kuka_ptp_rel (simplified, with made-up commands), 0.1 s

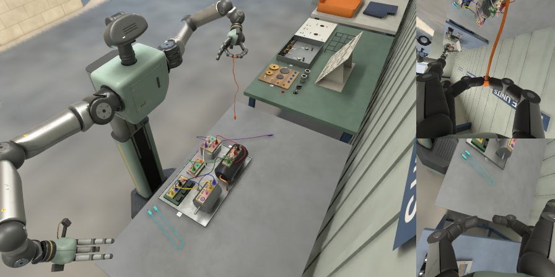R joints 22 103 -30 74 -83 49 40, 373 -612 322, 24 52 -82, 80 36 47, 22, tips 0 -20 129, 23 103 129, 0 19 131, -23 102 129. L joints 99 115 -66 119 -62 61 -11, 357 381 528, 40 -81 -43, 84 52 -18, 6, tips 0 14 128, 23 -78 145, 0 -10 131, -23 -77 146. Torso joints 821. Base. Camera 905 -640 1247, -38 54 -75, 84 55 -4

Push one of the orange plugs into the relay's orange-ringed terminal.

R: GRIP(21.7)
L: GRIP(0.0)
